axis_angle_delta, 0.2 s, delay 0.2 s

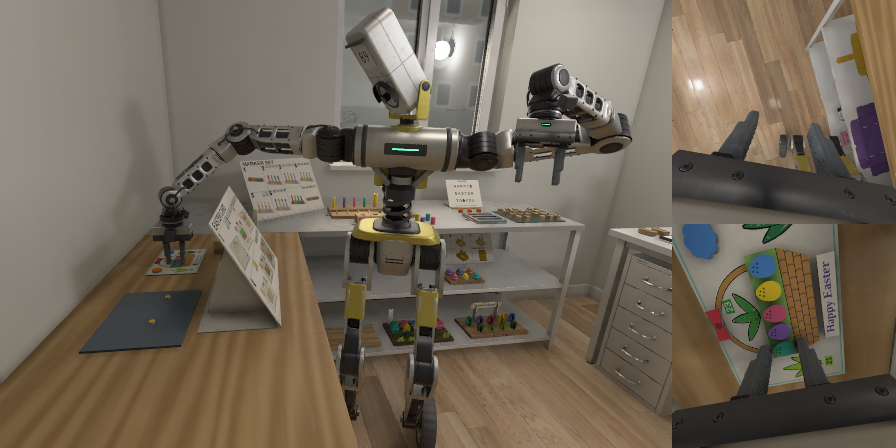R 155 -703 25, 0 0 -100, -33 94 0, 32. L 346 269 384, 34 -6 -94, -17 -99 0, 60. Base. Camera 1161 -46 495, -95 -13 -29, -15 99 4

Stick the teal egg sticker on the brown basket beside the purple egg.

right position: 0.0 0.0 1.5
base: 0.0 0.0 0.0
